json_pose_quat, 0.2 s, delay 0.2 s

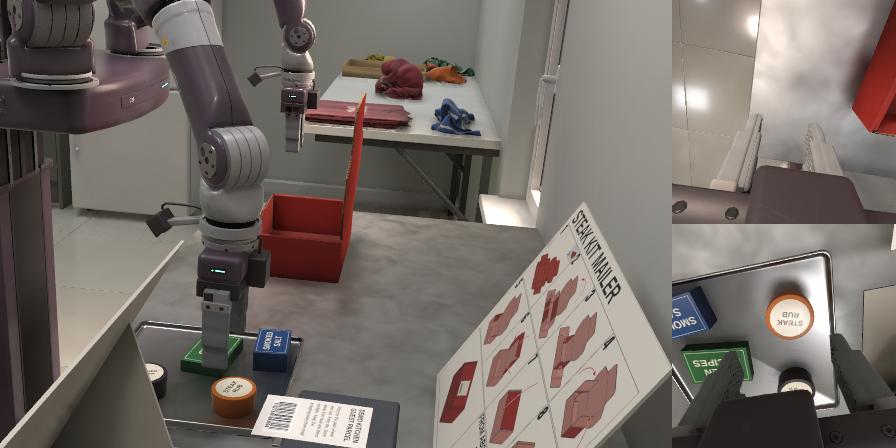R 418 -536 89, -3 1 -100, -1 -100 -1, 81. L 377 235 152, 0 1 -100, 0 -100 -1, 40. Base. Camera 611 -1358 526, -8 94 -32, 99 11 6
{"right": {"position": [0.418, -0.536, 0.089], "rotation": [0.004, -1.000, 0.005, 0.015], "gripper": 0.081}, "left": {"position": [0.377, 0.235, 0.152], "rotation": [0.004, -1.000, 0.001, 0.000], "gripper": 0.040}, "base": [0.000, 0.000, 0.000]}

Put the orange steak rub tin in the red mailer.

{"right": {"position": [0.434, -0.546, 0.075], "rotation": [-0.001, -1.000, 0.001, 0.000]}, "left": {"position": [0.376, 0.236, 0.152], "rotation": [0.003, -1.000, 0.001, 0.000]}}
